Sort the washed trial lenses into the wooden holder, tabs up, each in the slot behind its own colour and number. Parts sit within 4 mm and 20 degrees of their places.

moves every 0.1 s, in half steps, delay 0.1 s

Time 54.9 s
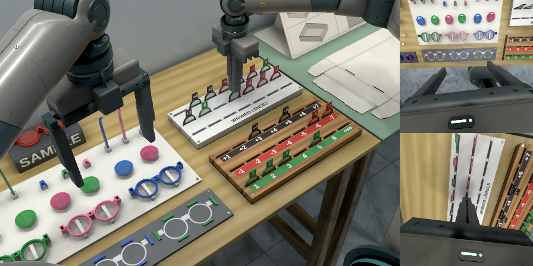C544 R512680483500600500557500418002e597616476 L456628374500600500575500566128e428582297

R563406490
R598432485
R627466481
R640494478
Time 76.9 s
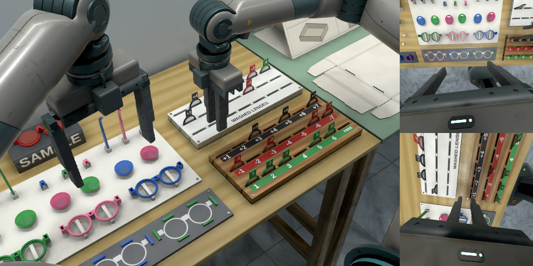C544 R496670441501600500557499418026e576610468 L456628374500600500575500566128e428582297

R428506606
R430520603
R441542587
R460564561
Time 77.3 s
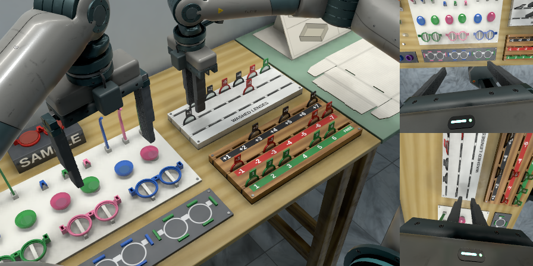C544 R483674459501600499557499418026e569611465 L456628373500600500575500566128e428582297

R480572533
R493566515
R499546504
R502526501
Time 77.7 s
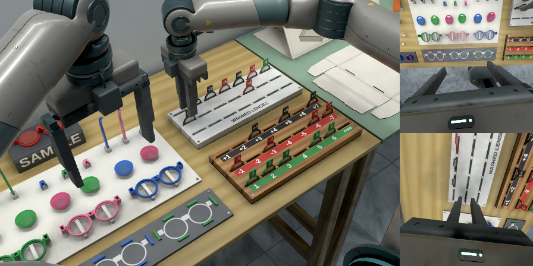C544 R481683462501600500557500418026e567617464 L456628373500600500575500566128e428582296

hold
hold
hold
hold
R503498500500500500474
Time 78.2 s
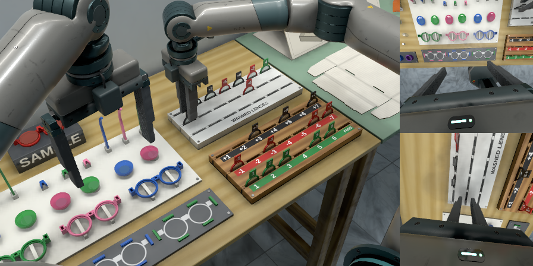C544 R481685462500600500557500418026e567618464 L456628373500600500575500566128e428582296

hold
hold
hold
R503484500
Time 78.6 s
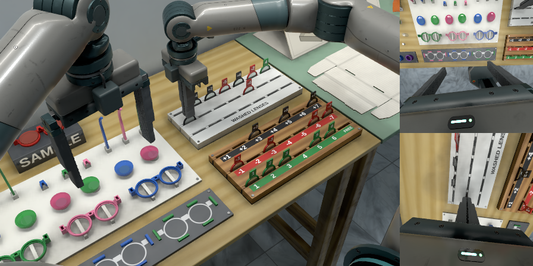C544 R481685462500600500557500418002e567618464 L456628373500600500575500566128e428582296

R503462500
R506434492
R514406483
R530408457
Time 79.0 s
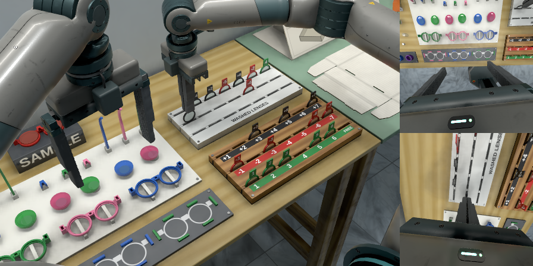C544 R482676461500600500557500418002e567613464 L456628373500600500575500566128e428582296

R551432428
R569470404
R581502393
R579524392e539510519
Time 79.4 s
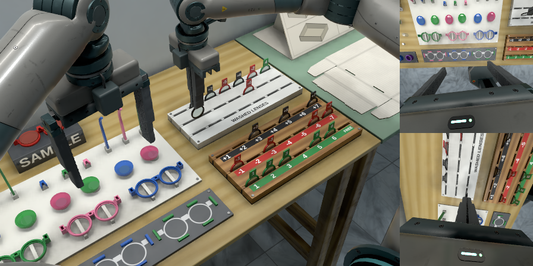C544 R492669446500600501557501418002e574609467 L456628373500600500575500566128e428582296

R574538398e531520515
R560546418
R540550445
R523550469
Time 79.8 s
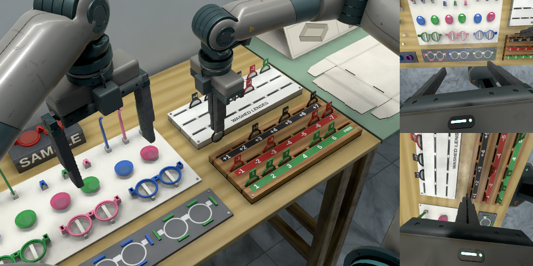C544 R501676433500600501557501418002e578612469 L456628373500600500575500566128e429583297

R511546486
R507540495
R504534498
R503526500
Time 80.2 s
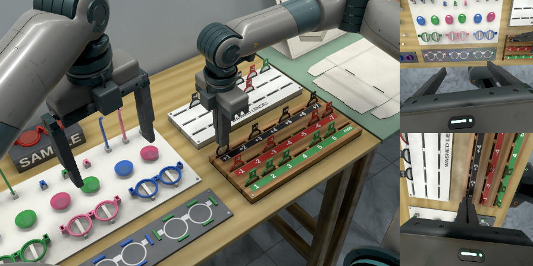C544 R502683432500600500557500418002e578617470 L456628373500600500575500566128e429583297

hold
hold
hold
hold
R503500500500500500524
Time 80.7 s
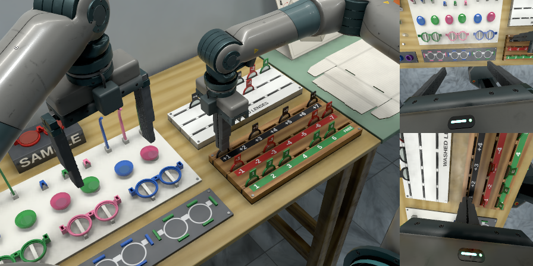C544 R502685432500600500557500418002e578618470 L456628373500600500575500566128e429583297

hold
hold
R501498498
R501494498
R502476501
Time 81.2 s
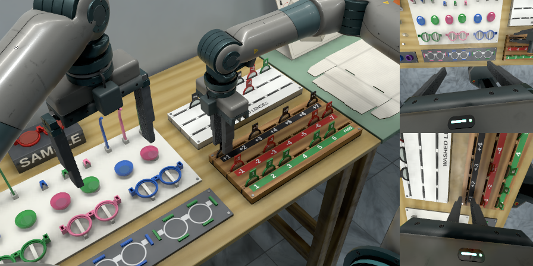C544 R502685432501600500557500418026e578618470 L456628373500600500575500566128e429583297

R507454511
R517444542
R530446577
R540462606
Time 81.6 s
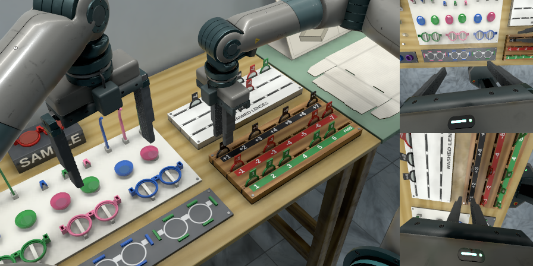C544 R504677437500600500557500418026e582614471 L456628373500600500575500566128e429583297

R546474623
R548486630
R549490632
R549492632
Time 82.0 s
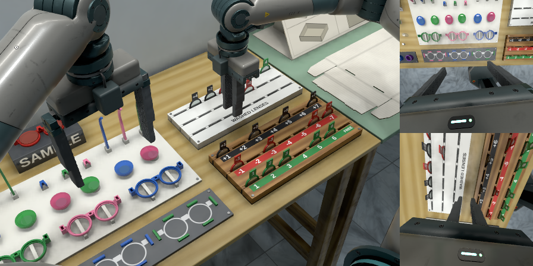C544 R511674458500600500557500418026e594613475 L456628374500600500575500566128e429583297

R549492632
R549496632
R548506628e543498507
R541528607e532510506 Le500498503
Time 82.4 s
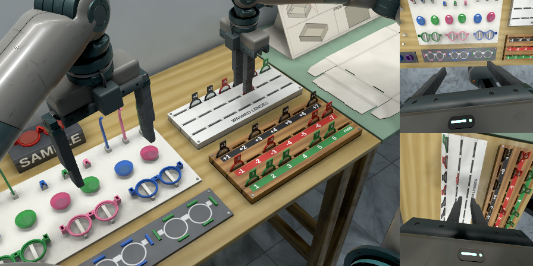C544 R519674480500600500557499418026e604613477 L456628374500600500575500566128e429583297

R530548580
R519558547
R508554522
R503534505
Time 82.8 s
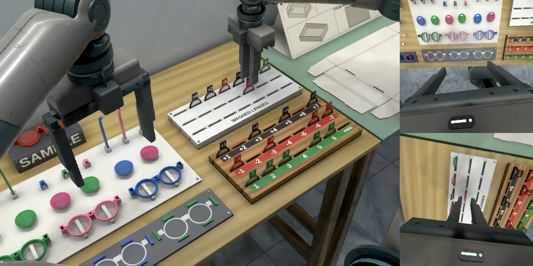C544 R523682490501600500557499418026e607617477 L456628374500600500575500566128e429582296

hold
R501504498
hold
hold
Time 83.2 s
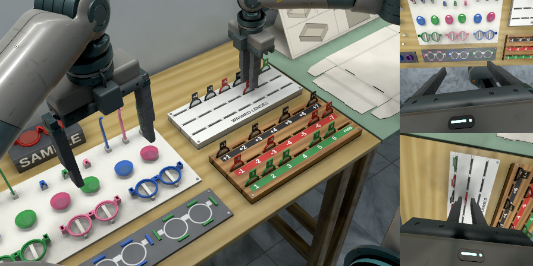C544 R523685490500600500557500418026e607618478 L456628374500600500575500566128e429582296

R501498498
R501498498499500502474
hold
hold
hold
